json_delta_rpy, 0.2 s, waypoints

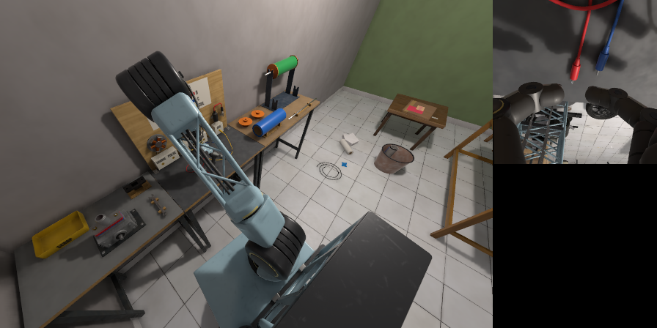R 647 -63 57, -22 -2 -98, 20 -98 -2, 25, tips 0 -25 158, 30 124 157, 0 23 160, -30 125 157. Base. Camera 1 154 830, 52 -41 -75, -62 -78 0

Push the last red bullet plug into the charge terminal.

{"arm": {"position": {"x": -2.0, "y": 3.0, "z": -3.9}, "rotation": {"roll": 0.1, "pitch": 0.2, "yaw": -0.9}, "thumb": {"thumb_x": 0.0, "thumb_y": -0.3, "thumb_z": 0.1}, "index": {"index_x": 0.0, "index_y": 0.0, "index_z": 0.3}, "middle": {"middle_x": 0.0, "middle_y": 0.5, "middle_z": -0.3}, "ring": {"ring_x": 0.0, "ring_y": -0.1, "ring_z": 0.1}}, "base": {"forward": -0.2, "left": 0.0, "turn_left": 0.0}}
